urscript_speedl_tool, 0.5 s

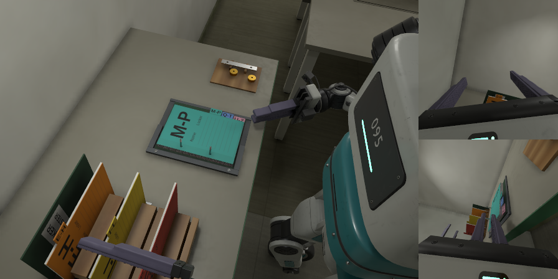R 178 679 577, -95 3 -32, -1 99 14, 16. L -136 438 67, -95 4 30, 25 -44 86, 128. Base. Camera 735, 5 81 58, 100 -6 0

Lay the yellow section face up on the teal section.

speedl(in_tool([0.003, -0.105, 0.041, 0.24, -0.57, -0.82]), a=5) # right
rq_move(222) # right
speedl(in_tool([0.000, 0.000, 0.000, 0.00, 0.00, 0.00]), a=5) # left
rq_move(0) # left
set_base([0.000, 0.000, 0.000])
